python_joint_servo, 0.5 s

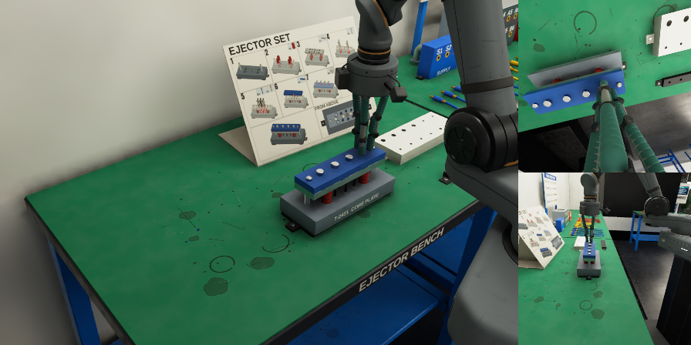R joints 26 6 22 117 -14 49 -57, 468 -239 128, -2 -1 -100, 23 -97 0, 15. Torso joints 761. Base. Camera 92 699 722, 47 -68 -56, -82 -57 0
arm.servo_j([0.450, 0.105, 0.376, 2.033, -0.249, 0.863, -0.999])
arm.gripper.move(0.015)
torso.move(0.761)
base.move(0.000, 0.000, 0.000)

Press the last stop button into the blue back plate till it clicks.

arm.servo_j([0.448, 0.106, 0.395, 2.038, -0.236, 0.835, -0.994])
arm.gripper.move(0.008)
